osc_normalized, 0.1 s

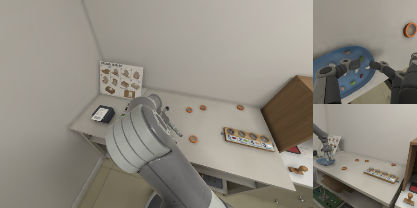R 402 354 48, 12 -23 -97, -27 -94 19, 22, tips 0 -24 158, 30 125 157, 0 22 160, -30 124 157. Base. Camera 9 196 764, 60 33 -73, 48 -88 0

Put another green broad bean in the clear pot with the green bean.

[-0.001, 0.003, -0.064, 0.000, 0.000, 0.000, 0.71, 0.000, 0.000, 0.000, 0.000, 0.000, 0.000, 0.000, 0.000, 0.000, 0.000, 0.000, 0.000, 0.000, 0.000, 0.000]
